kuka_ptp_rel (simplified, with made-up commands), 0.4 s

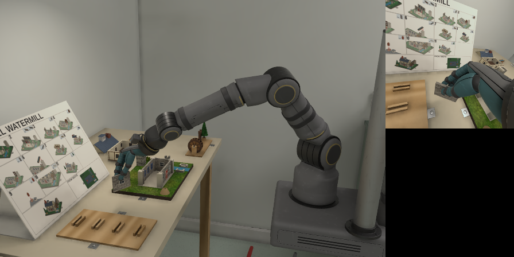R joints -48 33 -30 88 -19 24 92, 612 208 110, 30 38 -87, 78 -63 -1, 2, tips 12 32 106, 20 46 106, 5 48 106. Torso joints 505. Base. Camera 155 1111 566, 25 -92 -30, -97 -26 1

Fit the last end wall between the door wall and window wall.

PTP_REL {A1 -5.42, A2 1.13, A3 -8.04, A4 -0.90, A5 -0.99, A6 10.96, A7 11.74}
GRIP(0.0)
